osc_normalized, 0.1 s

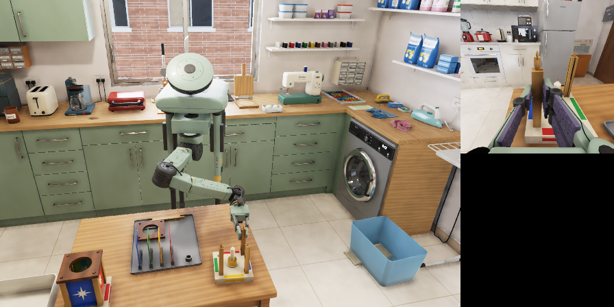R 751 293 882, 98 14 -17, 14 -99 0, 17. Base. Camera 1873 257 1803, -90 -2 -43, -3 100 2

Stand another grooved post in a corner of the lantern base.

[0.000, 0.000, -0.004, 0.000, 0.000, 0.000, 0.43, 0.000, 0.000, 0.000]
